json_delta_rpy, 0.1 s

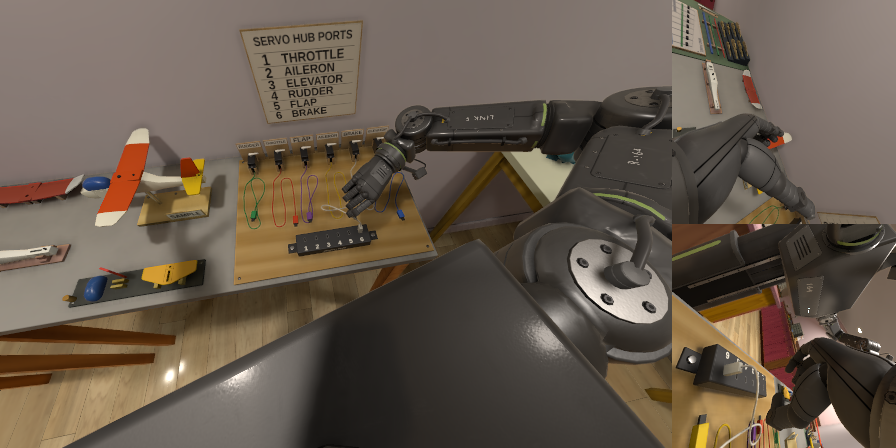R 342 -171 87, 16 61 -78, -68 64 36, 18, tips 13 18 90, 14 61 91, 5 37 62, -8 34 55, -18 33 50. L 461 210 361, 68 -69 -25, -56 -71 43, 81, tips 13 10 103, 18 -89 104, 3 -89 105, -11 -90 102, -24 -88 86. Base. Head -26 60. Camera 112 -29 491, 44 -21 -87, -43 -90 0

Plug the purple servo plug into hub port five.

{"right": {"position": {"x": 6.1, "y": 5.5, "z": 0.8}, "rotation": {"roll": -2.0, "pitch": 3.1, "yaw": -2.4}, "grip": 0.22}}
